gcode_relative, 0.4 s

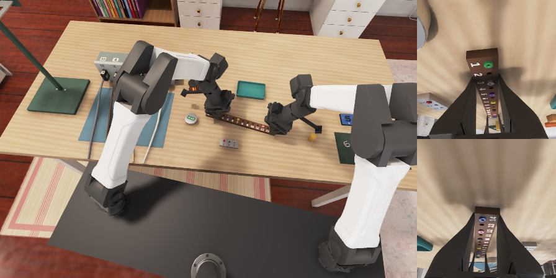R 454 -142 16, 4 50 -87, -99 11 2, 29. L 478 84 15, -5 -49 -87, 99 -11 1, 29. Camera 15 14 726, 44 10 -89, 22 -97 0

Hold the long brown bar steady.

T1 G91 G1 X0.0 Y0.0 Z0.0 A0.0 B0.0 C0.0 S19.0
T2 G91 G1 X0.0 Y0.0 Z0.0 A0.0 B0.0 C0.0 S44.0
